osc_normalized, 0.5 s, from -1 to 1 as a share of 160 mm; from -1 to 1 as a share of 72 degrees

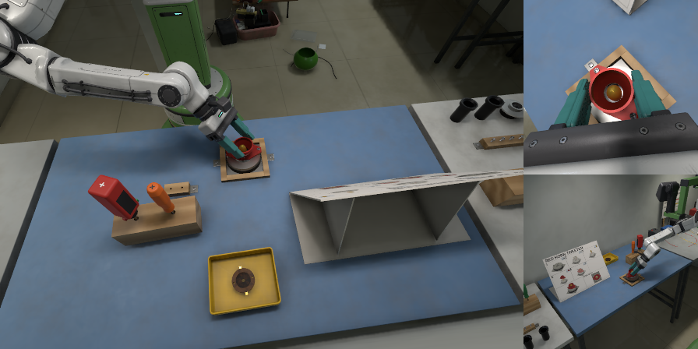R 674 231 73, 35 59 -73, 86 -52 -1, 55. Base. Camera 1116 232 638, -52 6 -85, 12 99 -1

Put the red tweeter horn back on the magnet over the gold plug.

[0.008, -0.009, -0.011, 0.000, 0.000, 0.000, 0.04, 0.000, 0.000, 0.000]
